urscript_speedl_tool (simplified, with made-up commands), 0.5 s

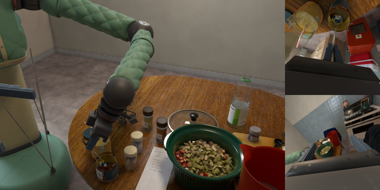R -227 247 339, 99 8 -8, -10 23 -97, 110. L -166 516 565, -48 88 -2, 6 0 -100, 8. Camera 652, 0 51 86, 100 1 0

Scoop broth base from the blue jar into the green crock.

right: speedl(in_tool([0.000, -0.001, 0.000, 0.00, 0.00, 0.00]), a=5)
right: rq_move(0)
left: speedl(in_tool([0.025, -0.002, 0.037, 0.00, 0.26, 0.00]), a=5)
left: rq_move(255)
